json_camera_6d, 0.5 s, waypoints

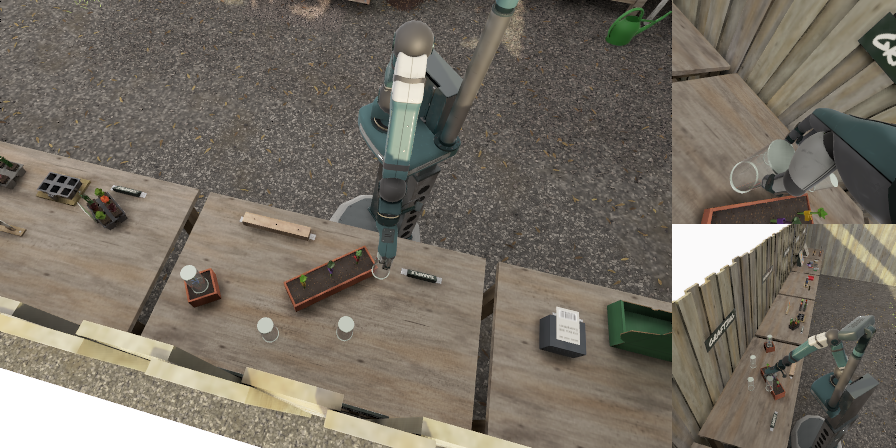R 150 101 1161, -2 47 88, -12 88 -46, 31, tips 15 14 124, 15 76 125, 6 44 65. Base. Camera 1376, 2 -46 -89
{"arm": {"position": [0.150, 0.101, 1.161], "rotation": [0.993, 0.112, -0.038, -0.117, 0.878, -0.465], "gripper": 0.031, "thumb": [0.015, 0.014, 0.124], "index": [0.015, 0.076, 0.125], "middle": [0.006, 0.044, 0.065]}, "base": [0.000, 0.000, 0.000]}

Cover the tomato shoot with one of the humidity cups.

{"arm": {"position": [0.082, 0.030, 1.176], "rotation": [0.961, 0.254, -0.110, -0.277, 0.851, -0.447], "gripper": 0.016, "thumb": [0.015, 0.021, 0.124], "index": [0.015, 0.069, 0.124], "middle": [0.006, 0.044, 0.065]}, "base": [0.000, 0.000, 0.000]}
